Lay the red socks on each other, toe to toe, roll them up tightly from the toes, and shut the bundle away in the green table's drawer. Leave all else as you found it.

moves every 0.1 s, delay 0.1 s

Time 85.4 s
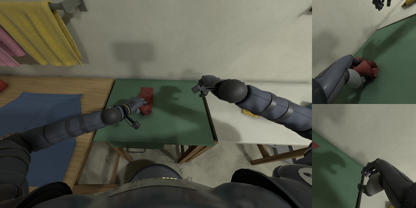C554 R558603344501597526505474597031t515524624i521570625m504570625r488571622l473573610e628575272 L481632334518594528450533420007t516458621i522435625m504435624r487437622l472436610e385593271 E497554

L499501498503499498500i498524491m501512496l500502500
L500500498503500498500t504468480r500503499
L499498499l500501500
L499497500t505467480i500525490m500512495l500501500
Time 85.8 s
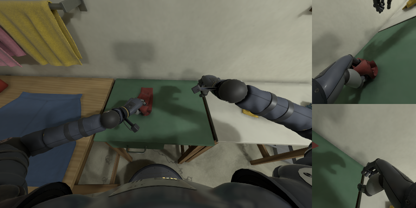C554 R558603344501597526505474597031t515524624i521570625m504570625r488571622l473573610e628575272 L481632334520593532451538421007t516457621i519435625m504436624r487439622l472438610e384594269 E497554

L500496500
L500497500
Lr501502500l500501500
hold
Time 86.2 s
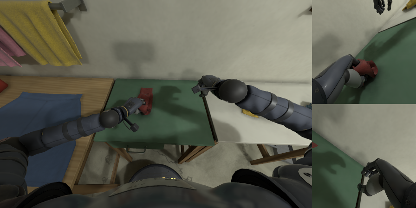C554 R558603344501597526505474597031t515524624i521570625m504570625r488571622l473573610e628575272 L481631334520593532451537421006t515457621i516435625m504436624r487439622l472438610e384594269 E497554

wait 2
L499500497
L497500491
L492500477m501512496
L488499464e484495476
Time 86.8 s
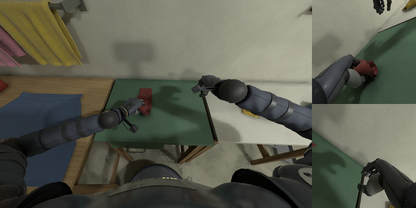C554 R558603344501597525505474597031t515524624i521570625m504570625r488571622l473573610e628575271 L480631331520593532451537421006t515457621i516435625m504436624r488439622l472439610e382593265 E497554

L489499468e486494478
L494500479i504526491m501512495e491496486
L498500490r500502499
Li503526490
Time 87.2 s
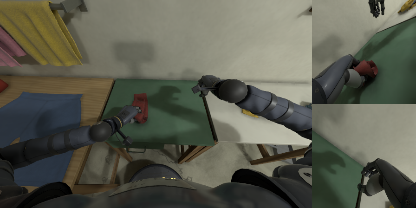C554 R558603344501597526504474597031t515524624i521570625m504570625r488571622l473573610e628575272 L476631320520593532451538421006t516457621i518435625m504437625r488439622l472439610e378591259 E497554

Lt505466479i501527489m501513495r500503500l500501500
hold
hold
Lr500502499
Lt505465479
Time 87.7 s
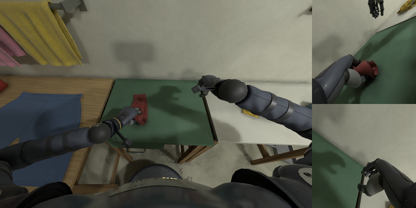C554 R558603344501597526505474597031t515524624i521570625m504570625r488571622l473573610e628575272 L476631319520593532451537421006t516458621i519435625m505437625r487441622l472440610e377591259 E497554

hold
L500499501498499501500
L500496504492497505500t505465478m500513494l500501500
L501492508485496508500
L503490511483496510500
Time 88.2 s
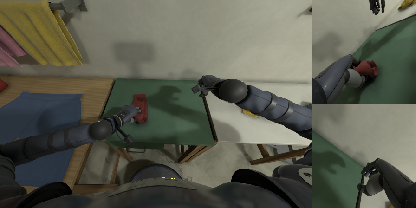C554 R558603344501597526505474597031t515524624i521570625m504570625r488571622l473573610e628575272 L476629321513597521452525416006t516458622i519435625m504437625r487441622l472440610e380590266 E497554

L503488514482496510500
L502487515482493509500
L501488516482490509500m500513495
L501492517482488508500r500502500
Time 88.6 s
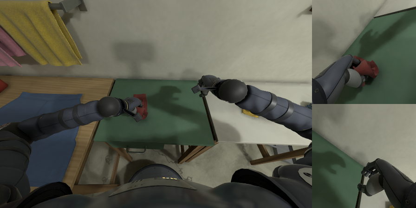C554 R558603344501597526505474597031t515524624i521570625m504570625r488571622l473573610e628575272 L476624326498600496459495409006t516458622i519435625m504437625r487441622l472441610e390586283 E497554

L501495518481487507500i501527489e527490531
L501497520481485506500e527490528
L501499521481485505500t506463477m501513494
L500504521481485504500r500502499l501501500
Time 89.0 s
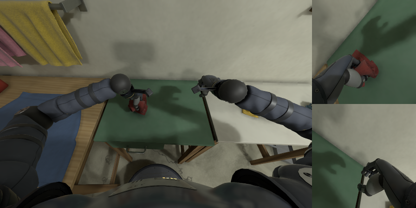C554 R558603344501597526505474597031t515524624i521570625m504570625r488571622l473573610e628575272 L476623333494594466481466408006t515458622i517436625m503438625r487441622l472441610e401583295 E497554

L500507520481486503500
L499509519481486502500m501513495
L499510519481485501500
L498511518481485500500
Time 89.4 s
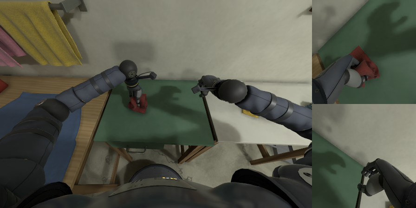C554 R558603344501597526505474597031t515524624i521570625m504570625r488571622l473573610e628575272 L476626341501580440501440420006t515459622i517437625m504438625r487442622l473442610e412582301 E497554

L498510516485487499500t506465479i503525490
L498506511497492500500t505468483i503522492m500511496r501502500
L499503506508498501500t504470484i499521492m500510496
L499501504513500502500t501479491i492515495m500508497r500501499l500499500
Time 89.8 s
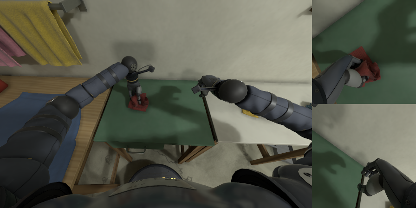C554 R558603344501597526505474597031t515524624i521570625m504570625r488571622l473573610e628575272 L476629346509575434510434426007t516460623i524437625m504438625r488442622l473442610e416583303 E497554

L499501504514500502500t500499499i497505499m501502499r500496499l500495500
L499501505513500502500t500509502i499500500m501500500r500495499l500493500
L499500505513500502500t500512502i500498500m500497500r500493500l500493500
L499499505513500502500t500512501i499496500m500496500r500494500l500494500
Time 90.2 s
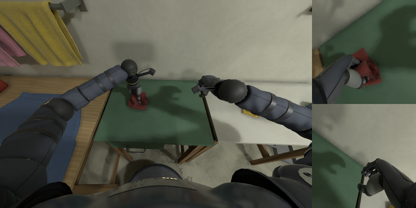C554 R558603344501597525505474597031t515524624i521570625m504570625r488571622l473573610e628575272 L476629349506588453512453413019t515470625i521436626m504436625r487436622l473434610e412583301 E497554

L499499504513500502500t500509500i500496499m500495500l500496500
L499499504513500501500t500507500i500496500m500495500r500496500l500495500
L499497504512500501500t500503500i500496500m500496500r500496500l500495500e491497497
L500488504509500501500t500502500i500496500m500496500r500496500l500495500
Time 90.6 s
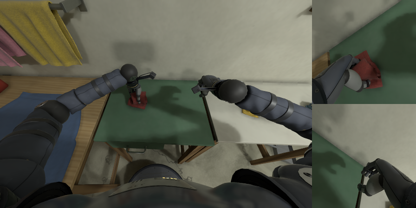C554 R558603344501597526505474597031t515524624i521570625m504570625r488571622l473573610e628575272 L475629351505595468512468406031t515477625i521431626m504431625r487431622l473429610e408583299 E497554

L500479504508500501500t500503500i500495500m500495500r500495500l500495500
L500474502507500501500i500496500r500496500l500496500
L499477499506500501500
L500487499
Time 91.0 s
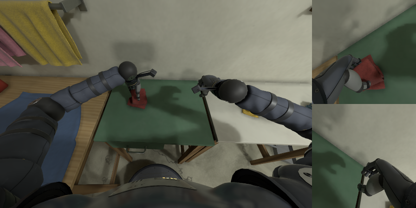C554 R558603344501597526505474597031t515524624i521570625m504570625r488571622l473573610e628575272 L475619352503598479513478403038t515480625i521427625m504426625r487426622l473424610e406579300 E497554

L500496500
hold
hold
hold
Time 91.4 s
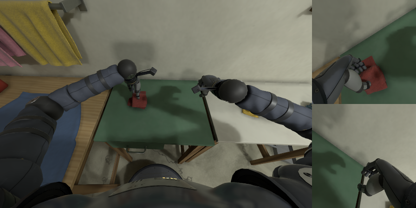C554 R558603344501597526505474597031t515524624i521570625m504570625r488571622l473573610e628575272 L475618352503598479513479403039t515480625i521426625m504426625r487426622l473424610e406579300 E497554

hold
hold
hold
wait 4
L500500495503502500500t500504500i500496500m500496500r500496500l500496500
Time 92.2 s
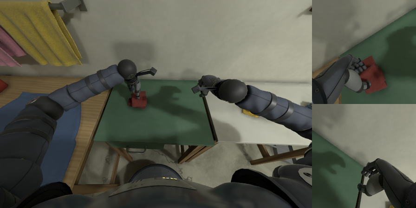C554 R558603344501597526505474597031t515524624i521570625m504570625r488571622l473573610e628575272 L475618352503598479513479403039t515480625i521426625m504426625r487426622l473424610e406579300 E497554

L501501489507504501500t500505500i500495500m500495500r500495500l500495500
L502503480511507501500
L503504475515509501500
L502509477516509501500
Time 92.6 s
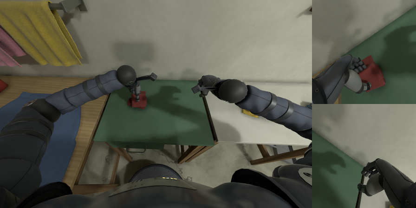C554 R558603344501597526504474597031t515524624i521570625m504570625r488571622l473573610e628575272 L476620345500600495504495400048t515485625i521422625m504421625r487421622l473419610e401582295 E497554

L502513484514507500500
L501517492511503500500
L501518497509501500500e495510491
L500515499507500500500e497508493
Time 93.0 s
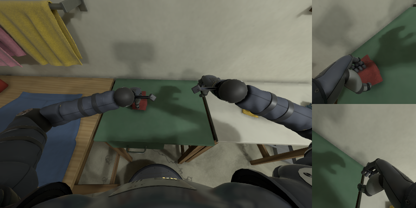C554 R558603344501597526505474597031t515524624i521570625m504570625r488571622l473573610e628575272 L477625342500599512497512401048t514485625i521421625m504421625r487421622l473419610e397586290 E497554

L500510499505500500500t501498500r500503500l500502500e498505495
L500505499503500499500t501493499i500503500m500502500r500506500l500506500
Rt500505500i500496500m500496500r500495500l500497500 L500502499502500500500t500495500m500503500r500503500l500501500
R497501501500498500500m500495500l500496500 L500501499503500500500t501487498i500506499m500503499r500504500l500504500
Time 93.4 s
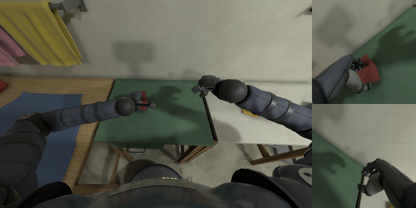C554 R558603344501597526504474597031t515524624i521570625m504570625r488571622l473573610e628575272 L477629342501598519497519402044t515481624i521423625m504422625r487424622l473423610e396588288 E497554

R493501503500495500500t500505500i500496500m500495500r500494500 L501501499503500500500t502472492i500515497m500508498r500504500l500504499
R485502506500489500500t500504500i500495500m500495500r500496500l500495500 L500501499503500500500t504458483i499524494m500513497r500505500
R477503509500483500500t500501500i500498500m500499500r500497500l500495500 L500501499503500500500t504464482i499523493m500514497r500505500l500505500
R471504511500478500500t500505499i500498500m500499500 L499501499502500500500t503479490i499517495m500511498r500506500l500506500
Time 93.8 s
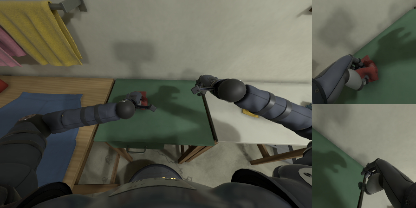C554 R553604346498597525493475596019t515530624i521564625m504564625r488564622l473567610e627576274 L477629341500597524497524403005t517454617i520435623m504432623r487429622l473427609e396589287 E497554

R469504512501476500500t500501500i500498500m500499500 L499501499502500500500t502485493i500517495r500506500l500507500
R468505513501476501500t500506498i500497499m500497499e493501513 L500501499503500499500t502486494m501507499r500506500l500506500
R468505513500476501500t501512496i499493498m500495498 L500501499503500499500t502484492i500519494m501508498r500505500l500505500
R468504513500475500500t500502500i500499500m500499500 L500501499503500500500m500508498r500505500
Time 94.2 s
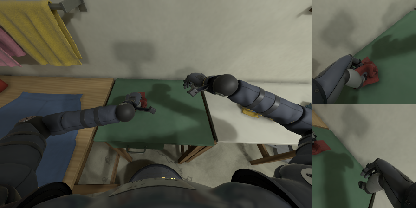C554 R539606351490597524460474588013t515534623i521562625m504562625r488563622l473564610e623577280 L477629341501596528497528404002t518453618i521435624m504436624r487435622l473434609e396590286 E497554

R468505513500475500500t500504500i500498500m500499500r500498500l500499500 L500501499503500500500t502480489i499521493m500509497l500503500
R468506512500476501500t499494502i500503501m500501501 L500502499503500500500t503476486i499524491m500511496
R468506512500478501500t500504499i500497499m500498500 L499502499503500500500t503475485r500502499l500502500
R470508512501479501500t500495502i500501501m500500501 L499502500503500500500t503475485i501526490m501511496r500503499
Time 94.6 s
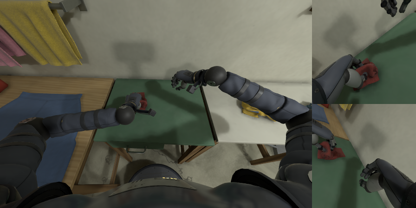C554 R525608356482597518431474568008t515537623i521560625m504561625r488561622l473564610e616578289 L477629341501595532497532405001t517452618i519435625m504437624r487439622l472438609e395591285 E497554

R471509511501479502500t500496501 L499502500503500500500t504475484m501512496l500502500
R471510511501480502500 L500502499503500500500t503474484
R471510511501480501500 L500502499502500500500m500513495r501503500l500502500
R471510511501480501500 L500502500501500500500t502472483i490522491m500514495
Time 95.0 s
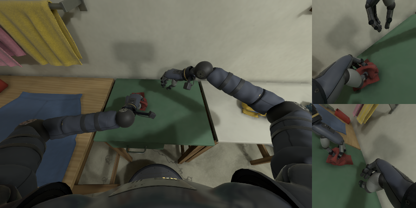C554 R512612361475596512415472544012t515533624i521561626m504560626r488561622l473563610e605581298 L477629341501593537497537407000t519453619i530439625m504437625r487440621l472440609e395592284 E497554

R470510511501480502500 L500502500r500503500l500502500
R471509511501481502500 L500501498m501514494r500503500
R474508510501482501500 L499499497t504471482i492524490m501515494r500503500l500502500
R481506508501486501500 L498496495i492525489
